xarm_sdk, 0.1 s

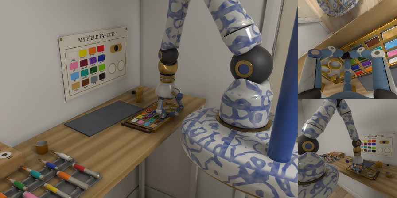R 371 -97 15, 0 0 -100, 88 47 0, 19, tips 0 -20 133, 12 8 132, -16 10 133. Base. Camera -77 761 474, 49 -79 -37, -85 -53 1
arm.set_servo_cartesian([371.2, -96.7, 14.7, -179.9, 0.1, 118.2])
arm.set_gripper_position(115)
arm.move_thumb(0.0, -19.6, 133.4)
arm.move_index(12.5, 7.7, 131.6)
arm.move_middle(-15.8, 10.1, 133.2)
base.move(0.0, 0.0, 0.0)

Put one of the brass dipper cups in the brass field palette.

arm.set_servo_cartesian([371.9, -97.4, 15.5, -179.9, 0.1, 118.2])
arm.set_gripper_position(144)
arm.move_thumb(0.0, -20.9, 133.5)
arm.move_index(16.0, 10.1, 132.6)
arm.move_middle(-17.0, 10.6, 133.3)
base.move(0.1, 0.0, 0.0)
